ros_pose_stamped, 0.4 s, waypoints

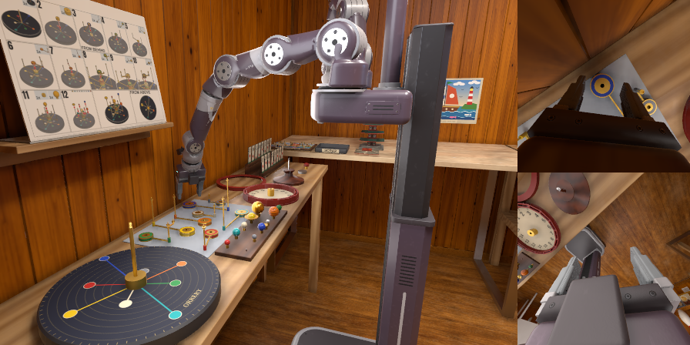R 177 -447 297, 0 0 -100, -47 -88 0, 94. L 601 46 56, 30 -28 -91, -69 -72 -1, 64. Base. Camera -37 1040 426, 33 -91 -24, -94 -34 0
right_pose: {position: {x: 0.1772, y: -0.4472, z: 0.2968}, orientation: {x: -0.970, y: 0.244, z: 0.001, w: 0.001}}
right_gripper: {position: 0.0940}
left_pose: {position: {x: 0.6015, y: 0.0464, z: 0.0560}, orientation: {x: 0.907, y: -0.364, z: 0.196, w: 0.076}}
left_gripper: {position: 0.0638}
base: {forward: 0.0000, left: 0.0000, turn_left: 0.000}

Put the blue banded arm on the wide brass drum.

right_pose: {position: {x: 0.1774, y: -0.4472, z: 0.2968}, orientation: {x: -0.970, y: 0.244, z: 0.001, w: 0.001}}
left_pose: {position: {x: 0.6010, y: 0.0492, z: 0.0560}, orientation: {x: 0.907, y: -0.364, z: 0.195, w: 0.075}}
base: {forward: -0.0001, left: 0.0000, turn_left: 0.000}
